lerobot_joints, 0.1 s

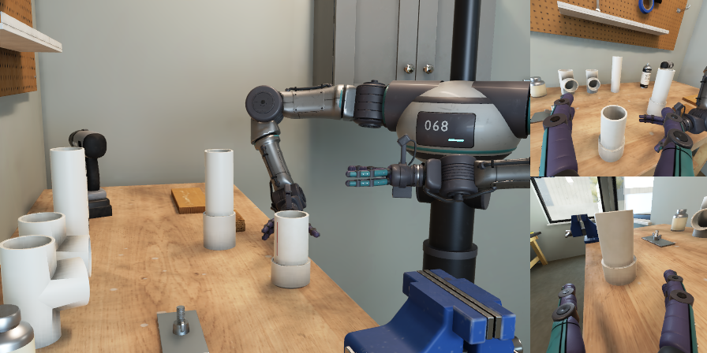R joints 102 69 7 118 -85 62 66, 297 -240 62, 86 48 -17, 48 -88 -1, 83, tips 0 -50 96, 8 50 97, -8 49 97. L joints 74 29 85 110 -44 15 27, 344 -96 200, 35 -94 -1, -94 -35 0, 83, tips 0 50 96, 8 -50 97, -8 -50 97. Torso joints 398. Camera 1221 254 362, -85 -50 -18, -51 86 0
{"right_j1.pos": 102.5, "right_j2.pos": 69.0, "right_j3.pos": 6.5, "right_j4.pos": 118.3, "right_j5.pos": -85.0, "right_j6.pos": 61.5, "right_j7.pos": 65.9, "right_grip.pos": 100, "right_thumb_x.pos": 0.0, "right_thumb_y.pos": -50.4, "right_thumb_z.pos": 96.4, "right_index_x.pos": 7.6, "right_index_y.pos": 49.7, "right_index_z.pos": 96.9, "right_middle_x.pos": -7.6, "right_middle_y.pos": 49.2, "right_middle_z.pos": 96.9, "left_j1.pos": 74.2, "left_j2.pos": 29.1, "left_j3.pos": 84.5, "left_j4.pos": 110.5, "left_j5.pos": -43.9, "left_j6.pos": 15.5, "left_j7.pos": 27.1, "left_grip.pos": 100, "left_thumb_x.pos": 0.0, "left_thumb_y.pos": 49.8, "left_thumb_z.pos": 95.8, "left_index_x.pos": 7.6, "left_index_y.pos": -49.6, "left_index_z.pos": 96.8, "left_middle_x.pos": -7.6, "left_middle_y.pos": -49.6, "left_middle_z.pos": 96.9, "t1.pos": 398.3}

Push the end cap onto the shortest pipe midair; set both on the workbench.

{"right_j1.pos": 108.5, "right_j2.pos": 73.5, "right_j3.pos": 1.6, "right_j4.pos": 120.1, "right_j5.pos": -88.6, "right_j6.pos": 58.7, "right_j7.pos": 66.2, "right_grip.pos": 100, "right_thumb_x.pos": 0.0, "right_thumb_y.pos": -49.8, "right_thumb_z.pos": 95.9, "right_index_x.pos": 7.6, "right_index_y.pos": 49.0, "right_index_z.pos": 96.4, "right_middle_x.pos": -7.6, "right_middle_y.pos": 49.1, "right_middle_z.pos": 97.0, "left_j1.pos": 73.9, "left_j2.pos": 29.1, "left_j3.pos": 84.6, "left_j4.pos": 110.4, "left_j5.pos": -44.1, "left_j6.pos": 15.4, "left_j7.pos": 27.1, "left_grip.pos": 100, "left_thumb_x.pos": 0.0, "left_thumb_y.pos": 49.8, "left_thumb_z.pos": 96.2, "left_index_x.pos": 7.6, "left_index_y.pos": -48.8, "left_index_z.pos": 96.9, "left_middle_x.pos": -7.6, "left_middle_y.pos": -48.9, "left_middle_z.pos": 96.9, "t1.pos": 399.2}
